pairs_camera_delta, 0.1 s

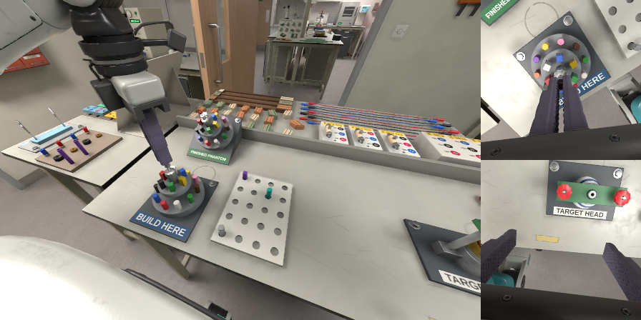R 399 97 157, 0 73 68, 93 25 -27, 128. L -165 -8 343, 0 73 68, 70 49 -52, 7. Base. Head 21 43. Camera 381, 0 -73 -68

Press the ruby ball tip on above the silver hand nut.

L: position x=+0 y=+0 z=+0 rotation rx=+0.0 ry=-0.1 rz=+0.0 grip=-2 | base forward=+0 left=+0 turn_left=+0.0
